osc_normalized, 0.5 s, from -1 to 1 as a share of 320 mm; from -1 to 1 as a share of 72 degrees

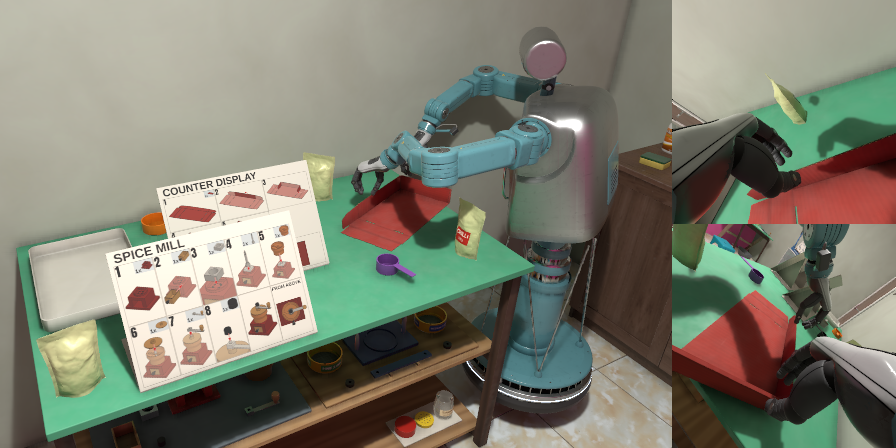R 489 74 85, 2 4 -100, 30 95 4, 33, tips 15 22 124, 21 70 125, 4 71 126. L 548 303 87, 10 -6 -99, -97 -24 -8, 22, tips 15 -27 124, 20 -66 125, 3 -64 125. Base. Camera -243 1838 936, 44 -75 -49, -86 -52 2

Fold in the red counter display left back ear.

[0.077, 0.079, 0.008, 0.017, -0.021, -0.485, 0.30, 0.000, 0.000, 0.000, 0.000, 0.000, 0.000, 0.000, 0.000, 0.000, 0.001, 0.062, 0.023, -0.143, 0.154, 0.357, -0.08, 0.000, 0.018, 0.001, 0.003, -0.018, 0.001, 0.002, -0.031, 0.000, 0.000, 0.000, 0.000]
